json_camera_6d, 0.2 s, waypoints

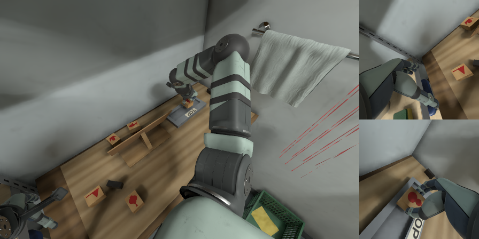R 46 -107 803, -15 54 83, 70 -53 48, 38, tips 13 12 105, 19 63 105, 5 63 105, -9 36 47. L -338 228 344, 1 66 75, 86 38 -35, 81, tips 13 10 103, 18 -89 104, 3 -89 105, -11 -90 102. Base. Head -59 49. Camera 1467, 0 -66 -75
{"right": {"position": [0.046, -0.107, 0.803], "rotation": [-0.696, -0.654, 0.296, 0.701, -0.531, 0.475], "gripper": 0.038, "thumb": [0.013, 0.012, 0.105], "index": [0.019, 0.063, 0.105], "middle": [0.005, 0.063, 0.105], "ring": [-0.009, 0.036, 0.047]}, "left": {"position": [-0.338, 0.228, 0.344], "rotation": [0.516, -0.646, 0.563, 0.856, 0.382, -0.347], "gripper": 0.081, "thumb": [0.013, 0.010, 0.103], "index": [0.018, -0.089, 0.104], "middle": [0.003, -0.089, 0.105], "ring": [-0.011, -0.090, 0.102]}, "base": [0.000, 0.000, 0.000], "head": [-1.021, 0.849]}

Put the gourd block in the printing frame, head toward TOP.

{"right": {"position": [0.049, -0.105, 0.805], "rotation": [-0.705, -0.648, 0.289, 0.693, -0.541, 0.477], "gripper": 0.025, "thumb": [0.014, 0.039, 0.098], "index": [0.019, 0.050, 0.102], "middle": [0.005, 0.049, 0.101], "ring": [-0.008, 0.035, 0.047]}, "left": {"position": [-0.338, 0.228, 0.344], "rotation": [0.507, -0.649, 0.567, 0.862, 0.375, -0.342], "gripper": 0.081, "thumb": [0.013, 0.010, 0.103], "index": [0.018, -0.089, 0.104], "middle": [0.003, -0.089, 0.105], "ring": [-0.011, -0.090, 0.102]}, "base": [0.000, 0.000, 0.000], "head": [-1.019, 0.849]}
